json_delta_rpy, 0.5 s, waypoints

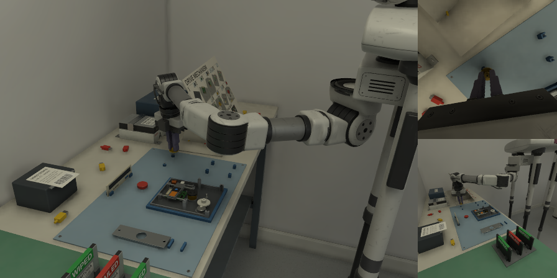R 775 34 45, -3 -8 -100, -98 21 1, 12. Base. Camera 191 977 584, 39 -82 -42, -90 -44 3

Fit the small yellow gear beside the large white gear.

{"arm": {"position": {"x": -141.8, "y": 122.9, "z": 28.8}, "rotation": {"roll": -0.1, "pitch": -0.4, "yaw": 0.1}, "grip": 0.00}}
